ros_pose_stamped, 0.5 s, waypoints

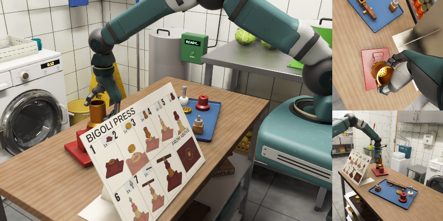R 668 217 156, 51 31 -81, -69 -41 -59, 64, tips 9 6 124, 23 86 125, 3 85 125. Base. Camera -86 809 617, 56 -70 -44, -78 -63 3
pose: {position: {x: 0.6679, y: 0.2167, z: 0.1557}, orientation: {x: -0.827, y: 0.468, z: -0.153, w: 0.272}}
gripper: {position: 0.0644}
thumb: {thumb_x: 0.0090, thumb_y: 0.0061, thumb_z: 0.1240}
index: {index_x: 0.0233, index_y: 0.0863, index_z: 0.1252}
middle: {middle_x: 0.0031, middle_y: 0.0847, middle_z: 0.1253}
base: {forward: 0.0000, left: 0.0000, turn_left: 0.000}

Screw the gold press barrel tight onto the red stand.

pose: {position: {x: 0.6710, y: 0.1602, z: 0.2004}, orientation: {x: -0.886, y: 0.340, z: -0.113, w: 0.295}}
gripper: {position: 0.0565}
thumb: {thumb_x: 0.0153, thumb_y: 0.0117, thumb_z: 0.1240}
index: {index_x: 0.0213, index_y: 0.0794, index_z: 0.1253}
middle: {middle_x: 0.0042, middle_y: 0.0792, middle_z: 0.1254}
base: {forward: 0.0000, left: 0.0000, turn_left: -0.001}
